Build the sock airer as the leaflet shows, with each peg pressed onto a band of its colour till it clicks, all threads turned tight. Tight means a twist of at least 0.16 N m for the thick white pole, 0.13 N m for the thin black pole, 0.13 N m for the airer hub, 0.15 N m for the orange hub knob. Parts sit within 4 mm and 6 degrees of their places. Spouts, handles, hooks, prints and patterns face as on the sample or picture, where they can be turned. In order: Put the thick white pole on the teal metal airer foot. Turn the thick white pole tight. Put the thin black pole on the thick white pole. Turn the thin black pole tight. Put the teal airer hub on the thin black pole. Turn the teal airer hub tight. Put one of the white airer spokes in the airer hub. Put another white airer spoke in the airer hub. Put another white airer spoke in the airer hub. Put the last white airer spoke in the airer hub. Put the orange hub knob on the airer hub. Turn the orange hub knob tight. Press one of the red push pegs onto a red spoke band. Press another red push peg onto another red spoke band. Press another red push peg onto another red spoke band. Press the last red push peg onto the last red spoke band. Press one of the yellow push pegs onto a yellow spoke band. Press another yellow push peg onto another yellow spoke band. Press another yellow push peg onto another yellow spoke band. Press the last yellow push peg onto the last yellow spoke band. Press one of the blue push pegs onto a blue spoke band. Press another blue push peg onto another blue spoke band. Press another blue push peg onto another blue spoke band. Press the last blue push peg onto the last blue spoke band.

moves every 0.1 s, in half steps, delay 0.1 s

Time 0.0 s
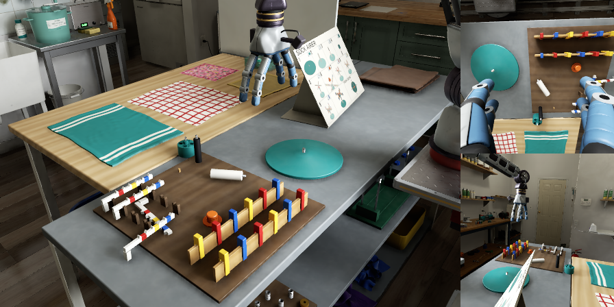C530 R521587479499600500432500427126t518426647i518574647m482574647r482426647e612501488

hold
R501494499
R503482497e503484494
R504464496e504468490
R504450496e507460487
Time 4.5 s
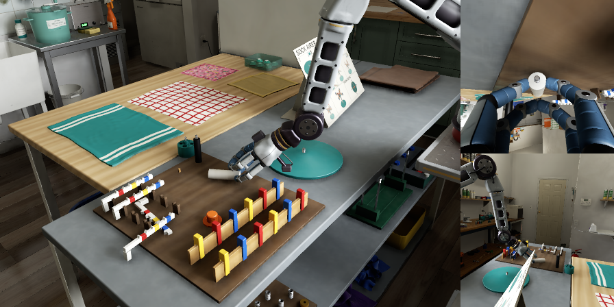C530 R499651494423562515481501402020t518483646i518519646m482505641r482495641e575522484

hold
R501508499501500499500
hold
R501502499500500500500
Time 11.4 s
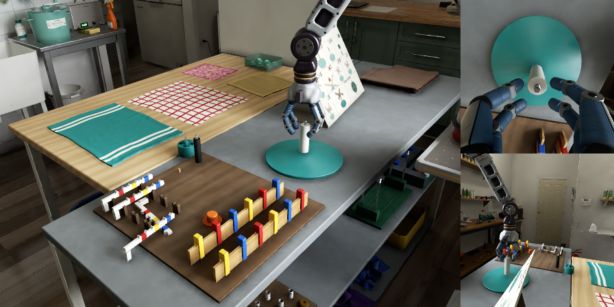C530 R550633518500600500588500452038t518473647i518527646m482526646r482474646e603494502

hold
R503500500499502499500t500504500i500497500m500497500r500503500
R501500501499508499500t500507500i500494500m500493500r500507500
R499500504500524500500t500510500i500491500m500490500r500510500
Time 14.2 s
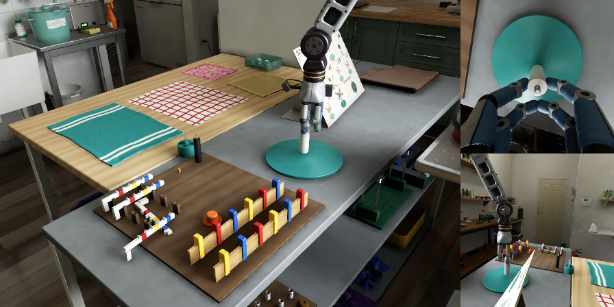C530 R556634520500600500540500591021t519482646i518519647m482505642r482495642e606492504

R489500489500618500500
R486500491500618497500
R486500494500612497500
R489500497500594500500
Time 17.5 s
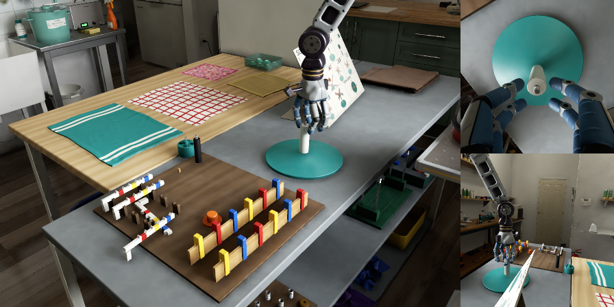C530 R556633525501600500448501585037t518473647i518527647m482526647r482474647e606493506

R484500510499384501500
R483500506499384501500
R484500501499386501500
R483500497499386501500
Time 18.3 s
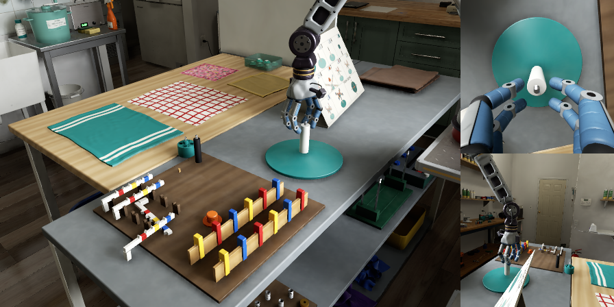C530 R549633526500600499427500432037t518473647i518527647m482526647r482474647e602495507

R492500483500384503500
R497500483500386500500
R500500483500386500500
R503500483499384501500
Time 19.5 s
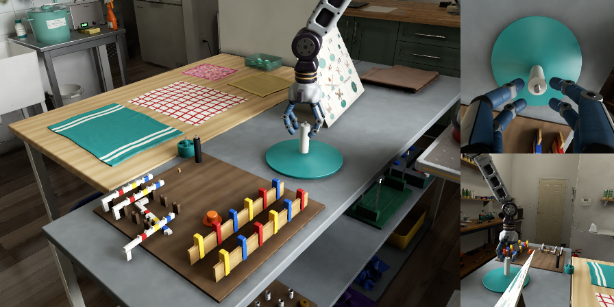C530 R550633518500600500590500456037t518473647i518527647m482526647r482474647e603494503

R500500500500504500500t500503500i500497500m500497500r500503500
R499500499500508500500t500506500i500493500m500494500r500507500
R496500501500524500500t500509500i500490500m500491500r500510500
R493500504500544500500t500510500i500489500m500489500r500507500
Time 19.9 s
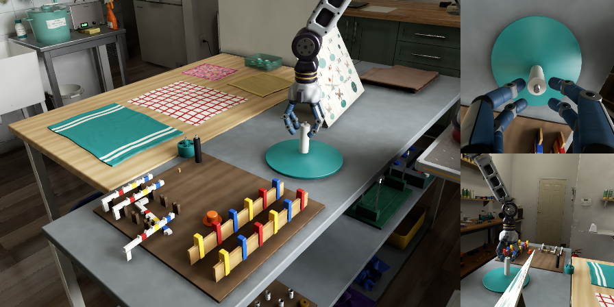C530 R550633518500600500589500454032t518476647i518524647m482524647r482477647e603494503

R492500508500576500500t501500500i500499500m500495500r500506500
R492502511500602500500t500499499m500495500r500504500
R493502516501614499500t500515494i500478491m500484492r500518492
R494500517501616499500t500529487i500462480m500467481r500533480
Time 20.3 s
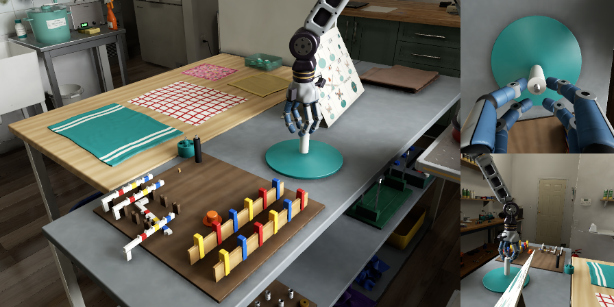C530 R549633520500600499555499416026t518479647i518520647m482515647r482485647e602495504

R497500517500616500500t500537479i500452467m500460470r500540469
R501500518500616500500i500452467m500467475r500533475
R506498517501618499500m500468476
R507498516501618499500t501535480
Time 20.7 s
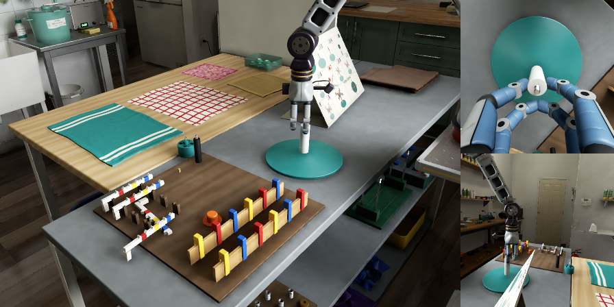C530 R548634523500600499474499403021t518482646i518519647m482505641r482495641e602496506

R510498513501618499500
R513498510501616499500
R516498507501616499500
R518498504500618500500
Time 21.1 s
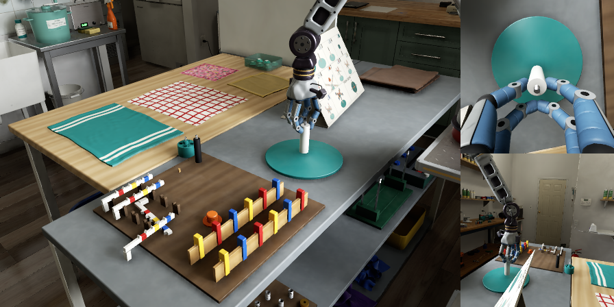C530 R550634526500600500410500456021t519482646i518518647m482505641r482496641e603495507

R517498500500618500500
R517498497500618497500
R516498493500616497500
R514498489501616499500
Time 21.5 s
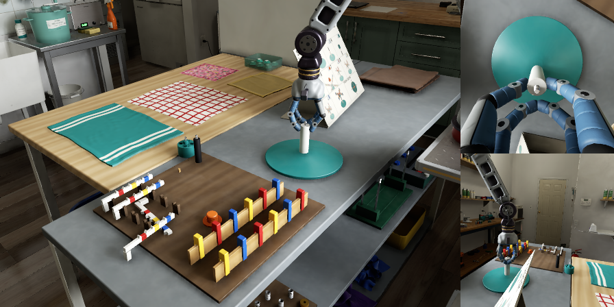C530 R554634526500600500408500538021t519482646i518518647m482505641r482496641e605494507

R511498486501618499500
R510498484499618499500
R506498483499618499500
R501498482500618500500
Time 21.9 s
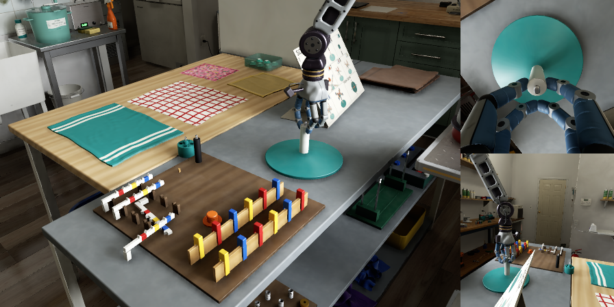C530 R557634524500600500467500594021t519482646i518519647m482505641r482496641e606493506

R497498483501616499500
R494498483500616500500
R490498484500618500500
R487500487500618500500
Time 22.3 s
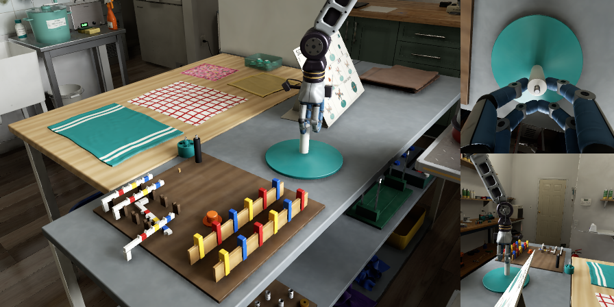C530 R556634520500600500549500587021t519482646i518519647m482505641r482496641e605492504

R486498491501618499500
R484498493501614499500
R487498496500594500500
R490498499500570500500
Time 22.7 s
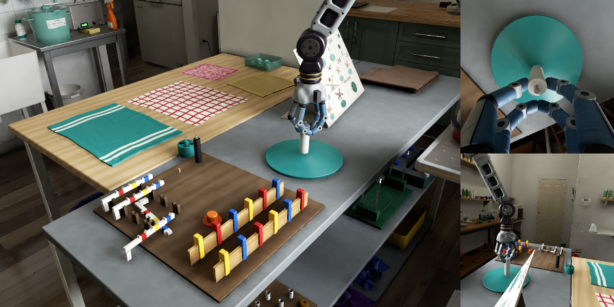C530 R553634518501600500598499521021t519482646i518519647m482505641r482496641e604493503

R494498500500538500500
R499498499500514500500
Rt499535480i501452467
Ri501452467
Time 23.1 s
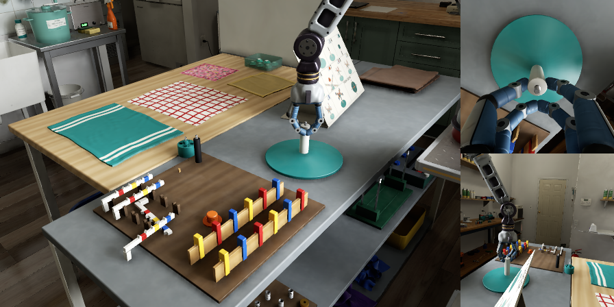C530 R552634518500600499599500489021t519482646i518519647m482505641r482496641e603494503

Rt499527487i501461478m500474484r500526484
R501498499500496500500t500510497i501485495m500490496r500510496
R501498499500492500500t501500500i500500501m500499500r500501500
R501500499500492500500t501500500i500501500m500500499r500500499
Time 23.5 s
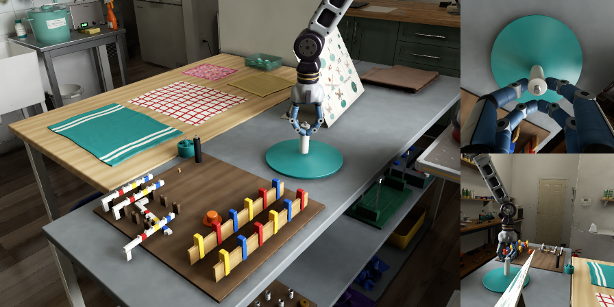C530 R552634518500600499599500490022t518481647i518519647m482506642r482495643e603494503

R501500499500488500500t500500499m500500499r500500499
R506500500500470500500t500500499i500500499m500500499r500500499
R508500500500448500500t500498499i500502499m500502499r500498499
R513500504499420501500t500493500i500505500m500510502r500490502
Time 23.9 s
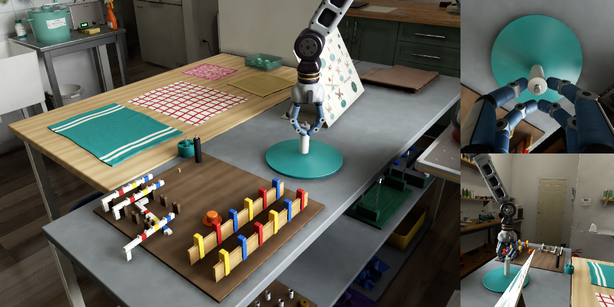C530 R553634518501600499600499506027t519479646i518521647m482507642r482493642e604493503

R516500507499396501500t499491500i500506499m500515503r500485503
R516500510500386503500t499495501i500504500m500515504r500485504
R513500510500384503500t500500501m500510503r500489503
R510500513500386500500t500502500m500506501
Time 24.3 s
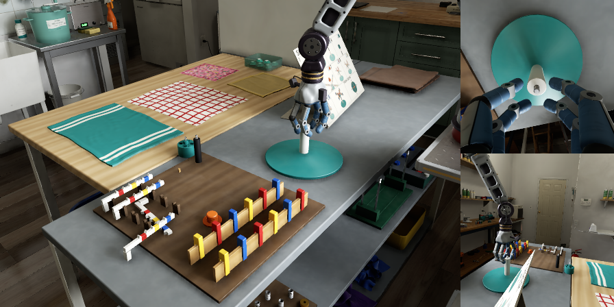C530 R555634519500600500577500564039t518471646i518526646m482520645r482480645e605493503

R507500516500386500500m500503501
R503500517499384501500
R501500518499384501500r500499500
R496500518500384500500
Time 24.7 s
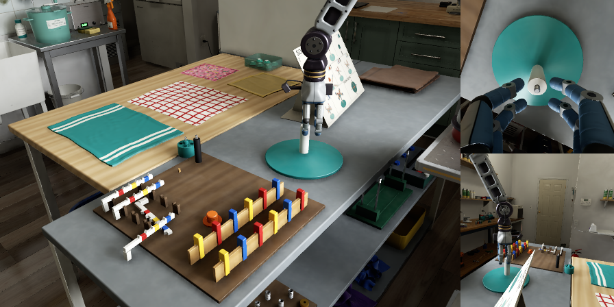C530 R557634522500600500504500600038t518473646i518527647m482526647r482475647e606492505

R493500516500384500500
R489500514499384501500
R486500511499384501500
R484500510500384500500
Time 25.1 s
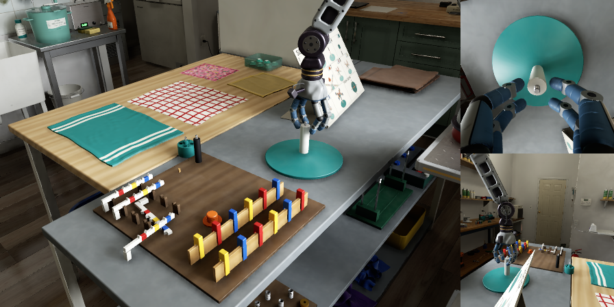C530 R555634526500600499421500562038t518473646i518527647m482526647r482474647e605494507

R483500506500386500500
R483500500499386501500
R483500497499384501500
R483500494499384501500
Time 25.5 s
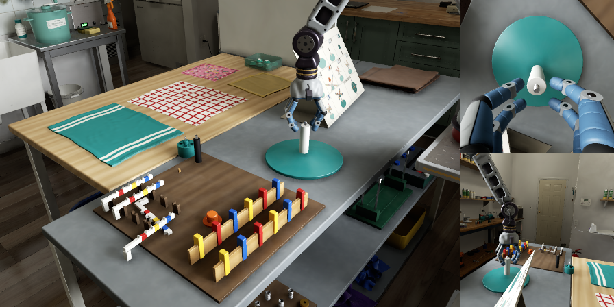C530 R552634527500600500400500494038t518473646i518527647m482526647r482474647e604495507

R486500491499384501500
R487500487499384501500
R489500486500384500500
R493500484501386501500
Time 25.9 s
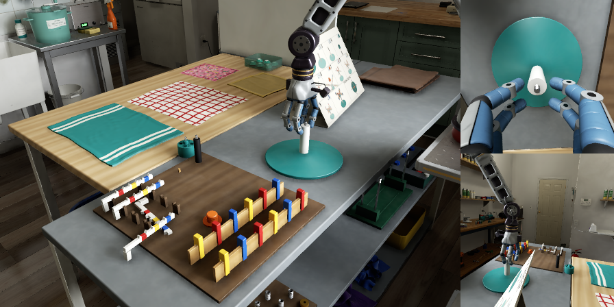C530 R549634525500600499438499421038t518473646i518527647m482526647r482474647e602496506

R497500483499386501500
R501500482499384501500
R503500483499384501500
R507498484499384501500
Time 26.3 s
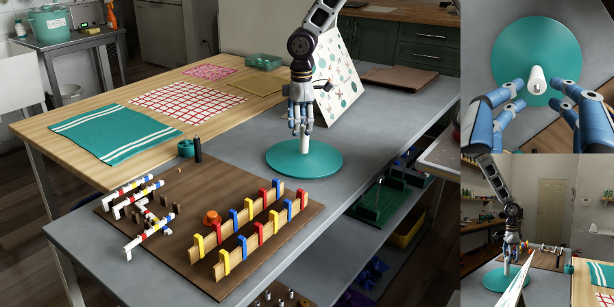C530 R548634522500600500517499401038t518473646i518527647m482526647r482474647e602495505

R510500487499388501500
R511500489500408500500
R510500493500432500500
R506500497500462500500
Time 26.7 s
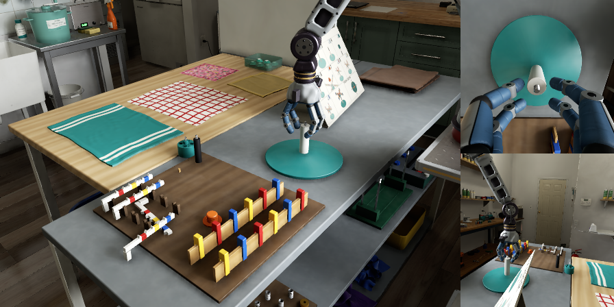C530 R550634519500600500581500441038t518473646i518527647m482526647r482474647e602494503

R501500499500486500500
hold
R500500500
Rt500501500i500498500m500498500r500502500
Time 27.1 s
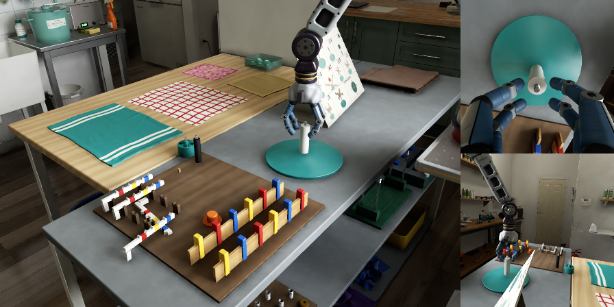C530 R550634518500600500590500456038t518473646i518527647m482526647r482474647e603494503

R499500501500504500500t500505500i500495500m500494500r500505500
R499500501500510500500t500508500i500491500m500491500r500509500
R497500503500524500500t500510500i500489500m500489500r500511500
R494500503500544500500t500505500i500495500m500494500r500505500
R492500508500574500500t500499500i500500499m500495500r500505500
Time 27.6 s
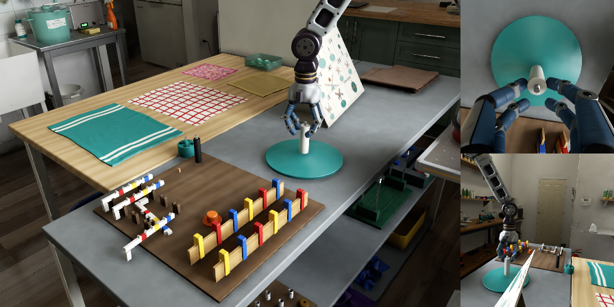C530 R550634518500600500586500449025t518480647i518520647m482518647r482482647e603494503

R490502513500602500500t500514495i500480492m500483493r500517493
R490502516500614500500t500527487i500463480m500467480r500534480
R493500516501616499500t500536479i500452468m500459469r500541469
R497500517501616499500m500467475r500533475
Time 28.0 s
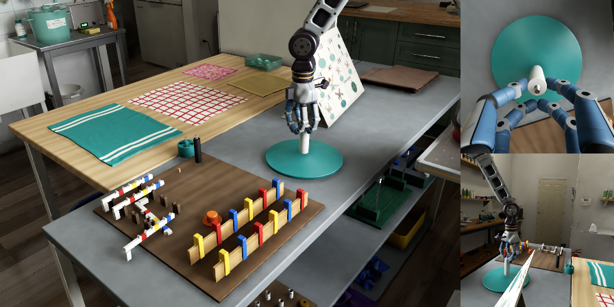C530 R548634521500600499536499407022t518481647i518519646m482505643r482494643e602495504

R499500518500618500500t500535480i500452468m500467475r500533475
R503498517500618500500
R507498516501618499500t500532483i500455472m500470479r500530480
R510498516501616499500t500535480i500452468m500467475r500533476
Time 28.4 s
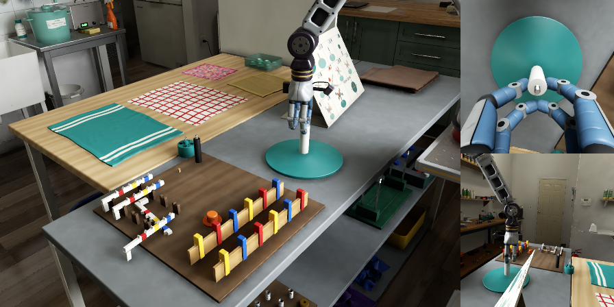C530 R549634524500600499454499411021t518482646i518519646m482504642r482495642e602496506

R513498513501616499500
R514498509500618500500
R517498506500618500500
R517498503501618499500
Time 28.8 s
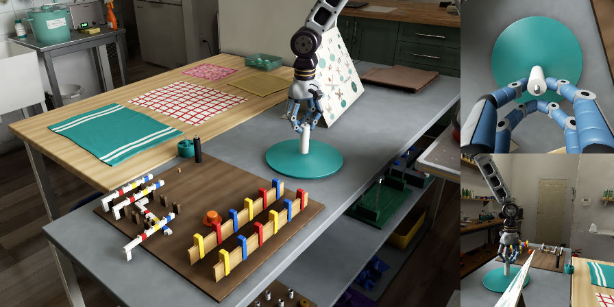C530 R551634526500600499403500476021t518482646i518518646m482504642r482495642e603495507

R517498500501616499500
R517500494501616499500
R514500492501618499500
R511498489499618499500
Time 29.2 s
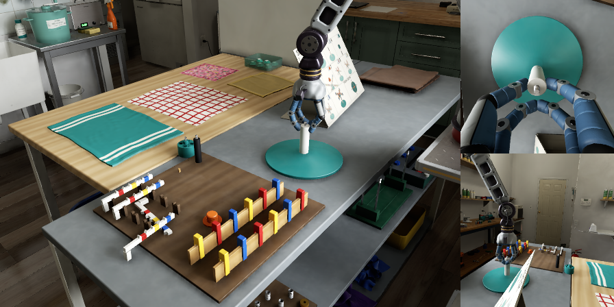C530 R555634526499600500417499556021t518482646i518518646m482504642r482495642e605494507

R511498486499618499500
R507500484501618499500
R503500483501616499500
R500498483500616500500
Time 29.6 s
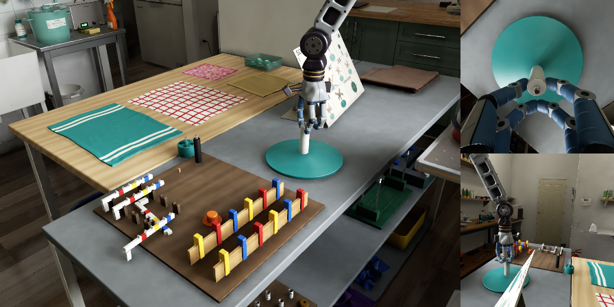C530 R557634523500600500488500599021t518482646i518518646m482504642r482495642e606493505

R497500483499618499500
R493500484499618499500
R490498487501618499500
R487500490501618499500
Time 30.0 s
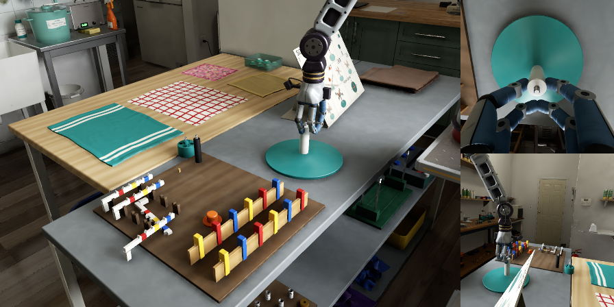C530 R556634520500600500566500575021t518482646i518518646m482504642r482495642e605493504

R486500491500614500500
R487498496500594500500t500533482i500455472m500469478r500531479
R492500497500570500500t500527486i500462479m500476485r500524485
R496500499500538500500t500524489i500466483m500479489r500520489
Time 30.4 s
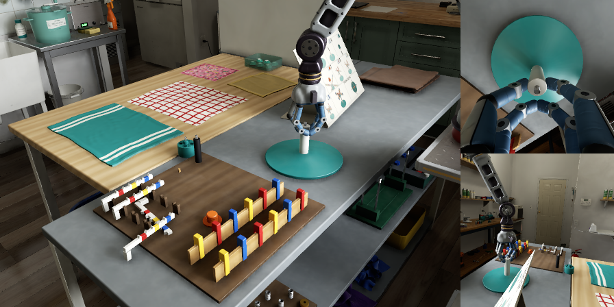C530 R553634518500600500600500506021t518482646i518518646m482504642r482495642e604494503

R499498499500514500500t500521491i500470486m500484491r500516491
Rt500525489i500466483m500479488r500521488
Rt500528486i500461479m500475484r500525484
Rt500523489i500468484m500479487r500521487
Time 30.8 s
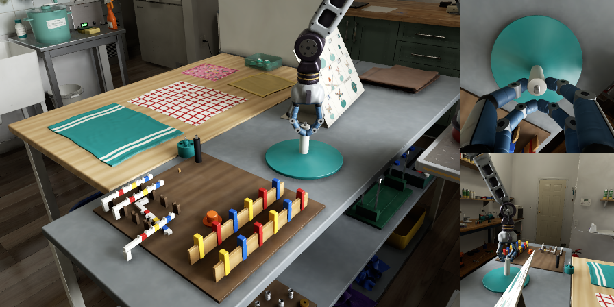C530 R552634518500600500599500488021t518481647i518518646m482505643r482495642e603494503

R501500499500496500500t500508497i500488496m500492496r500507496
R501500499500492500500t500499500i500500501m500501500r500499500
R501500499500490500500i500501500
R501500499500488500500t500499500i500501500m500501500
R504500499500470500500r500499500
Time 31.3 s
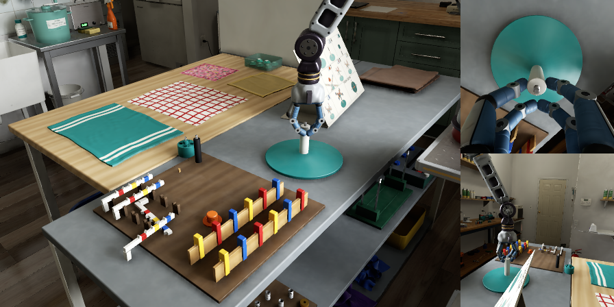C530 R552634518500600500600500492025t518479647i518520647m482507643r482493643e603494503

R508500500500448500500t500498500i500502500m500502500r500498500
R513500504499418501500t500494499i500506499m500510501r500490501
R516500507499396501500t500493500i500508500m500516503r500485503
R516500510500386500500t500496500i500505500m500515503r500485503
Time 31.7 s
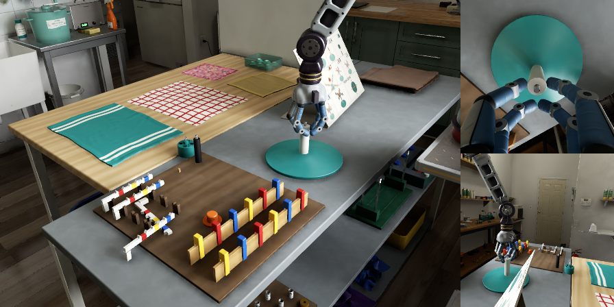C530 R554634518500600500593500538033t518475646i518524647m482512644r482487643e605493503

R513500513500384500500i500501500m500510502
R508500514499382501500t500501500m500506501r500495501
R507500516499382501500r500497501
R503500517499382501500
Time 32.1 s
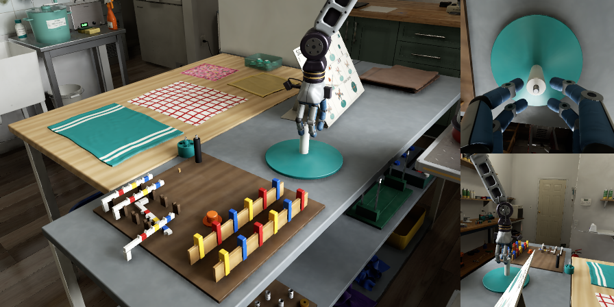C530 R556634521500600500543500590039t518472647i518527647m482524646r482476646e606493504

R499500518500384500500
R494500517500384500500
R493500516499386501500
R493500513499404501500
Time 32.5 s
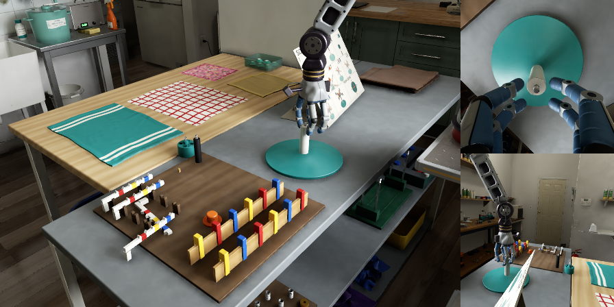C530 R556634524500600500461500592038t518473647i518527647m482526647r482474647e605493506

R494500508500430500500
R496500504500462500500
hold
hold
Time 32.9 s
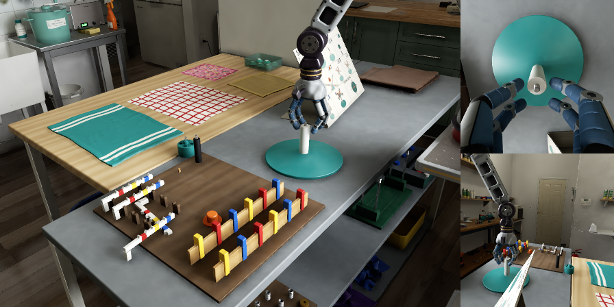C530 R555634526500600500420500560038t518473647i518527647m482526647r482474647e605494507

hold
R500500500500502500500t500504500i500496500m500497500r500504500
R501500499500508500500t500507500i500493500m500493500r500507500
R503500497500518500500t500510500i500490500m500490500r500510500
R503500497500530500500t500510500i500489500m500489500r500505500
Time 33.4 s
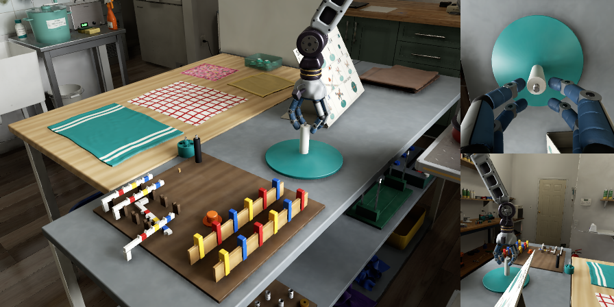C530 R555634526500600499421500561031t518477647i518524647m482524647r482477647e605494507

R504500493500552500500t500500499i500499500m500495500r500506500
R506500492500570500500t500503499i500497499m500499500r500502500
R506502489501580499500t500516493i500479491m500483492r500519492
R506500489501582499500t500529487i500462479m500466480r500535480
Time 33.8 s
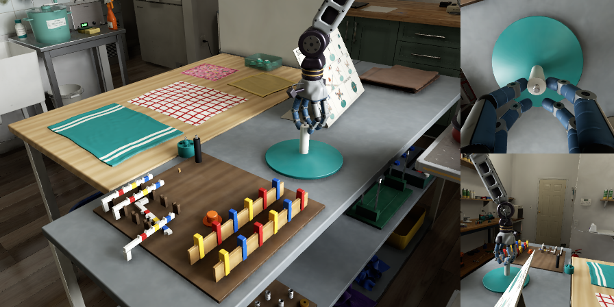C530 R556634525500600499447500585025t518479647i518520647m482515647r482484647e606493507

R503500489500582500500t500537479i500452467m500459470r500541469
R501500487500580500500m500467476r500533475
R500500489500570500500
R500500492500560500500
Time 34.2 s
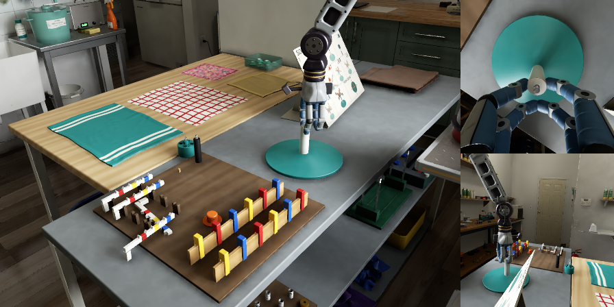C530 R557634522500600499503501600021t518482646i518519646m482505642r482495642e606493505

R499500493500548500500
R499500496500540500500
R499498496500536500500
R499498496500536500500
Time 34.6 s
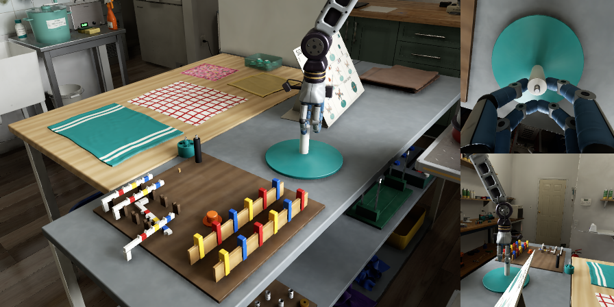C530 R556634520499600499542501591021t518482646i518519646m482505642r482495642e606492504

R497500497501536499500
R497500497501536499500
R497500497500536500500
R497500497500534500500
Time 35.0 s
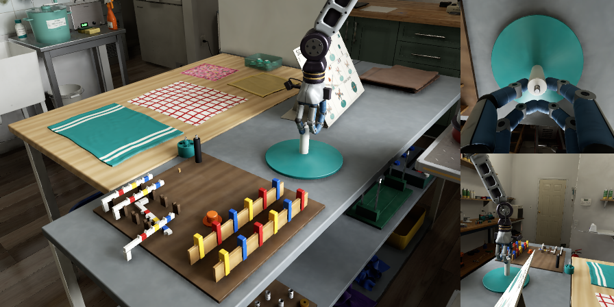C530 R556634520500600500561500579021t518482646i518519646m482505642r482495642e605493504

R497500497500526500500
R499500499500518500500
R500498500500514500500
R500500500500494500500
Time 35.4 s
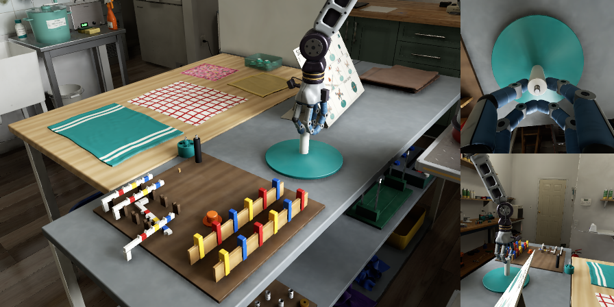C530 R555634519499600500575501566021t517482646i518519646m482505642r482495642e605493503

hold
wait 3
Rt500519492i499472488m500482490r500518490
R500498500t500499500i500499500m500499500r500501500
R500496500i500500501m500501500r500499500
